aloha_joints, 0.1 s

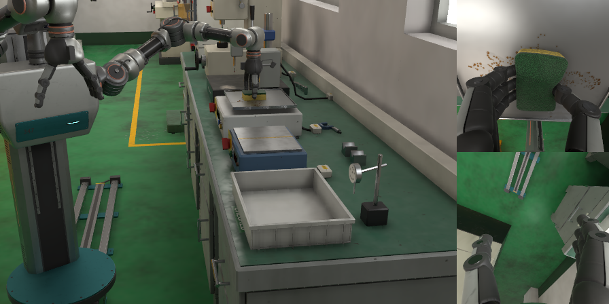R joints 128 1 -139 23 -34 110 105, 659 -124 363, 0 0 -100, 0 100 0, 126, tips 0 -75 145, 23 74 147, 0 74 147, -23 74 147. L joints 40 120 -49 89 112 -86 127, 246 810 148, 0 0 -100, 87 -50 0, 46, tips 0 36 145, 23 -28 147, 0 -28 147, -23 -28 147. Torso joints 532. Base. Camera 1936 -577 696, -75 56 -35, 60 80 0
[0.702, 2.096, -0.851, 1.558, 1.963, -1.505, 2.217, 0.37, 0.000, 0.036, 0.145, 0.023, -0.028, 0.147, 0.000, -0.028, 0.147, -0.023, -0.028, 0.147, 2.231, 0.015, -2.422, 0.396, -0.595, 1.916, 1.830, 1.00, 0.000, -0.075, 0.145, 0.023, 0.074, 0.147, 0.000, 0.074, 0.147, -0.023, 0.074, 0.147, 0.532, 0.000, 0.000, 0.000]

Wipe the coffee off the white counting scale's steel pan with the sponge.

[0.702, 2.097, -0.852, 1.559, 1.963, -1.505, 2.218, 0.25, 0.000, 0.030, 0.144, 0.023, -0.026, 0.147, 0.000, -0.024, 0.146, -0.023, -0.025, 0.146, 2.231, 0.014, -2.422, 0.395, -0.595, 1.917, 1.829, 1.00, 0.000, -0.075, 0.145, 0.023, 0.074, 0.147, 0.000, 0.074, 0.147, -0.023, 0.074, 0.147, 0.532, 0.000, 0.000, 0.000]
